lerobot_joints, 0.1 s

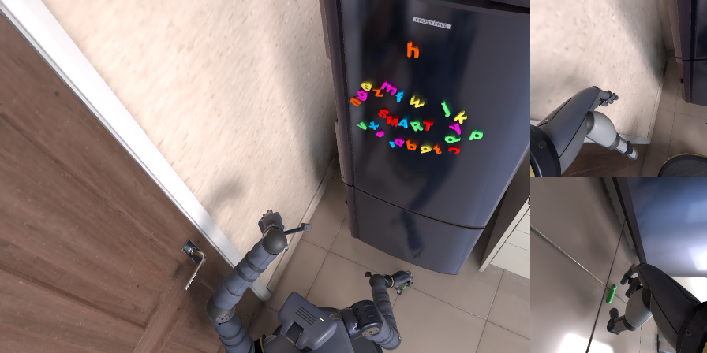R joints -12 14 7 75 -38 -70 57, 264 -510 16, -48 -32 -82, 53 -85 2, 33, tips 15 14 110, 15 80 111, 6 44 72, -10 40 64, -21 39 58. L joints 159 0 -92 55 118 -106 58, 370 -50 938, 0 0 -100, -100 0 0, 96, tips 15 12 123, 21 -106 124, 4 -106 125, -13 -107 122, -28 -104 102. Torso joints 145. Camera -251 -124 2397, 50 4 -87, -28 -94 -20
{"right_j1.pos": -12.0, "right_j2.pos": 13.7, "right_j3.pos": 7.5, "right_j4.pos": 75.2, "right_j5.pos": -37.8, "right_j6.pos": -69.6, "right_j7.pos": 56.6, "right_grip.pos": 34, "right_thumb_x.pos": 15.4, "right_thumb_y.pos": 13.7, "right_thumb_z.pos": 110.1, "right_index_x.pos": 15.5, "right_index_y.pos": 79.6, "right_index_z.pos": 111.4, "right_middle_x.pos": 6.1, "right_middle_y.pos": 43.5, "right_middle_z.pos": 72.3, "right_ring_x.pos": -9.6, "right_ring_y.pos": 40.3, "right_ring_z.pos": 64.2, "right_little_x.pos": -21.3, "right_little_y.pos": 39.0, "right_little_z.pos": 57.9, "left_j1.pos": 159.2, "left_j2.pos": 0.2, "left_j3.pos": -92.0, "left_j4.pos": 54.8, "left_j5.pos": 118.1, "left_j6.pos": -106.5, "left_j7.pos": 58.3, "left_grip.pos": 100, "left_thumb_x.pos": 15.1, "left_thumb_y.pos": 12.0, "left_thumb_z.pos": 123.1, "left_index_x.pos": 21.1, "left_index_y.pos": -105.6, "left_index_z.pos": 124.2, "left_middle_x.pos": 4.0, "left_middle_y.pos": -106.2, "left_middle_z.pos": 125.3, "left_ring_x.pos": -12.5, "left_ring_y.pos": -106.9, "left_ring_z.pos": 121.5, "left_little_x.pos": -28.1, "left_little_y.pos": -104.4, "left_little_z.pos": 102.2, "t1.pos": 145.0}

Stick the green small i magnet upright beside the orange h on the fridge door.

{"right_j1.pos": -11.7, "right_j2.pos": 13.6, "right_j3.pos": 7.4, "right_j4.pos": 74.4, "right_j5.pos": -38.0, "right_j6.pos": -69.1, "right_j7.pos": 57.0, "right_grip.pos": 33, "right_thumb_x.pos": 15.4, "right_thumb_y.pos": 14.7, "right_thumb_z.pos": 110.1, "right_index_x.pos": 15.4, "right_index_y.pos": 79.4, "right_index_z.pos": 111.4, "right_middle_x.pos": 6.1, "right_middle_y.pos": 43.5, "right_middle_z.pos": 71.3, "right_ring_x.pos": -9.7, "right_ring_y.pos": 40.4, "right_ring_z.pos": 64.1, "right_little_x.pos": -21.1, "right_little_y.pos": 39.0, "right_little_z.pos": 57.8, "left_j1.pos": 159.2, "left_j2.pos": 0.2, "left_j3.pos": -92.0, "left_j4.pos": 54.8, "left_j5.pos": 118.1, "left_j6.pos": -106.5, "left_j7.pos": 58.3, "left_grip.pos": 100, "left_thumb_x.pos": 15.1, "left_thumb_y.pos": 12.0, "left_thumb_z.pos": 123.1, "left_index_x.pos": 21.1, "left_index_y.pos": -105.6, "left_index_z.pos": 124.2, "left_middle_x.pos": 4.0, "left_middle_y.pos": -106.2, "left_middle_z.pos": 125.3, "left_ring_x.pos": -12.5, "left_ring_y.pos": -106.9, "left_ring_z.pos": 121.5, "left_little_x.pos": -28.1, "left_little_y.pos": -104.4, "left_little_z.pos": 102.2, "t1.pos": 145.0}
